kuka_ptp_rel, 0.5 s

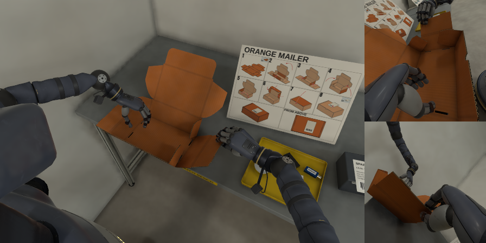R joints 53 37 -76 69 -10 52 58, 569 -45 950, 20 78 -60, -4 62 79, 0, tips 15 44 121, 16 56 124, 5 56 124, -12 56 121, -28 56 110. L joints 71 63 -89 85 123 -55 -49, 508 286 926, -23 -15 -96, -52 86 -1, 42, tips 15 -18 124, 21 -75 126, 4 -75 125, -13 -76 122, -28 -78 109. Torso joints 754. Base. Camera 111 -223 1675, 51 37 -78, 51 -86 -7

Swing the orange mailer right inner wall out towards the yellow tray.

R: PTP_REL {A1 0.01, A2 5.73, A3 1.07, A4 -2.16, A5 0.39, A6 6.37, A7 0.51}
R: SET_index({index_x 0.0, index_y -1.1, index_z -0.5})
R: SET_ring({ring_x 0.0, ring_y 1.0, ring_z 1.1})
L: PTP_REL {A1 0.63, A2 1.68, A3 0.80, A4 -1.10, A5 3.41, A6 -1.57, A7 9.97}
L: GRIP(43.9)
L: SET_thumb({thumb_x -0.2, thumb_y 1.3, thumb_z -0.6})
L: SET_index({index_x 0.0, index_y -1.1, index_z -0.1})
L: SET_middle({middle_x 0.0, middle_y -1.4, middle_z 0.2})
L: SET_ring({ring_x 0.0, ring_y -1.0, ring_z 0.0})
L: SET_little({little_x 0.5, little_y -1.0, little_z 0.0})
